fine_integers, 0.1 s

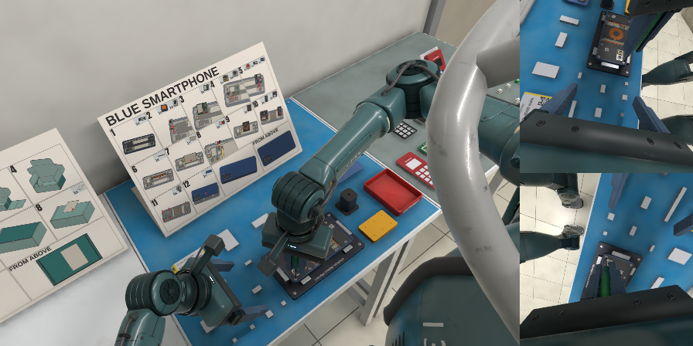R 346 -84 884, 0 0 -100, 95 32 0, 12. L 401 8 866, -16 -62 -76, -97 25 0, 100. Base. Camera 151 191 1525, 46 -48 -75, -77 -64 -7
34573,-8363,88366,18343,25475,36,1223,40143,768,86622,15520,-19974,5657,10000,0,0,0

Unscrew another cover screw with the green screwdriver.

34555,-8360,88201,14364,27910,43,0,40151,758,86622,15518,-19973,5656,10000,8,-1,0
